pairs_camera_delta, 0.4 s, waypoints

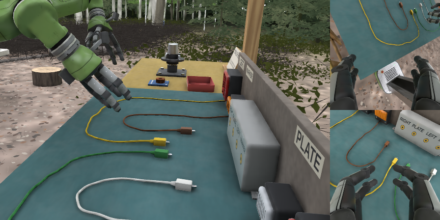R -114 -25 756, 60 66 46, 48 16 -86, 40, tips 18 -29 147, 18 27 147, -18 27 147, -18 -27 147. L -218 -204 1172, 24 93 -27, -49 -12 -86, 126, tips 18 74 147, 18 -74 147, -18 -74 147, -18 74 147. Base. Camera 335, 4 -95 -32

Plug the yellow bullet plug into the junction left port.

R: position x=+44 y=+26 z=+3 rotation rx=+6.3 ry=+26.2 rz=+3.4 grip=-1 thumb thumb_x=+0 thumb_y=+1 thumb_z=+0 index index_x=+0 index_y=+2 index_z=+0 middle middle_x=+0 middle_y=+2 middle_z=+0 ring ring_x=+0 ring_y=-2 ring_z=+0 | L: position x=+0 y=+0 z=+0 | base forward=+0 left=+0 turn_left=+0.0
